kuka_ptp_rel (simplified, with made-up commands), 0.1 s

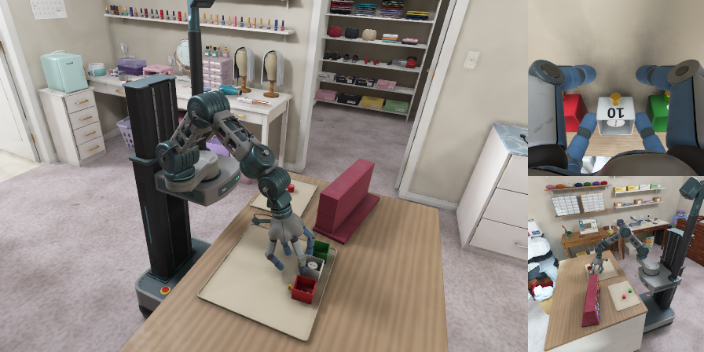R joints 82 -68 32 96 -6 34 -57, 571 -255 43, 31 1 -95, 65 73 22, 77, tips 0 -46 158, 46 0 157, 0 49 158, -50 0 158. Torso joints 525. Base. Camera 765 -961 744, -35 79 -50, 90 43 5

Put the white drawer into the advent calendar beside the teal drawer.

PTP_REL {A1 -0.18, A2 0.57, A3 -1.39, A4 -0.48, A5 -0.68, A6 1.69, A7 0.30}
GRIP(61.8)
